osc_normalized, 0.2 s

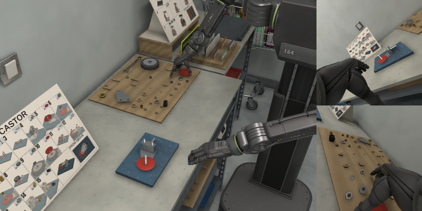R 39 -553 35, 14 10 -99, 58 -82 0, 60, tips 12 -11 103, 13 88 104, 5 36 63, -8 33 57, -18 32 53. L 588 -167 120, 12 -27 -96, -41 87 -29, 81, tips 13 10 103, 18 -89 104, 3 -90 105, -11 -90 102, -24 -88 86. Base. Camera 1316 101 938, -68 -41 -61, -52 85 0

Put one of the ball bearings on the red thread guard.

[0.000, 0.000, 0.000, 0.000, 0.000, 0.000, -0.50, 0.000, 0.000, 0.000, 0.000, 0.000, 0.000, 0.000, 0.000, 0.000, 0.001, 0.001, -0.011, 0.002, 0.001, -0.006, 0.000, 0.000, 0.000, 0.000, 0.000, 0.000, -1.00, 0.000, 0.000, 0.000, 0.000, 0.000, 0.000, 0.000, 0.000, 0.000, 0.000, 0.000, 0.000, 0.000, 0.000, 0.000, 0.000, 0.000, 0.000]
